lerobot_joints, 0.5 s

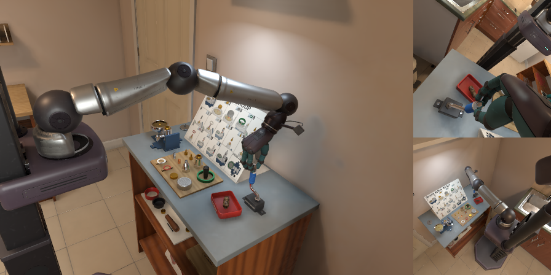R joints 9 80 -46 32 34 109 156, 591 -231 156, 5 -1 -100, -99 15 -5, 15, tips 14 30 124, 24 60 125, 6 61 126, -10 42 56, -22 42 51. Torso joints 833. Base. Camera -29 -757 713, 53 69 -49, 81 -58 6
{"j1.pos": 8.7, "j2.pos": 80.4, "j3.pos": -46.2, "j4.pos": 31.8, "j5.pos": 33.6, "j6.pos": 108.7, "j7.pos": 156.4, "grip.pos": 16, "thumb_x.pos": 14.4, "thumb_y.pos": 30.4, "thumb_z.pos": 123.7, "index_x.pos": 24.5, "index_y.pos": 60.0, "index_z.pos": 125.1, "middle_x.pos": 5.7, "middle_y.pos": 61.0, "middle_z.pos": 125.8, "ring_x.pos": -9.8, "ring_y.pos": 42.3, "ring_z.pos": 56.1, "little_x.pos": -21.8, "little_y.pos": 42.0, "little_z.pos": 50.9, "t1.pos": 832.9, "forward.pos": 0.0, "left.pos": 0.0, "turn_left.pos": 0.0}

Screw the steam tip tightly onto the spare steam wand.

{"j1.pos": 8.7, "j2.pos": 80.4, "j3.pos": -46.2, "j4.pos": 31.8, "j5.pos": 33.5, "j6.pos": 108.7, "j7.pos": 156.5, "grip.pos": 28, "thumb_x.pos": 14.5, "thumb_y.pos": 26.2, "thumb_z.pos": 123.6, "index_x.pos": 23.4, "index_y.pos": 68.5, "index_z.pos": 125.1, "middle_x.pos": 5.8, "middle_y.pos": 67.8, "middle_z.pos": 124.7, "ring_x.pos": -9.8, "ring_y.pos": 40.2, "ring_z.pos": 63.6, "little_x.pos": -20.7, "little_y.pos": 39.6, "little_z.pos": 57.2, "t1.pos": 832.9, "forward.pos": 0.1, "left.pos": 0.0, "turn_left.pos": 0.0}
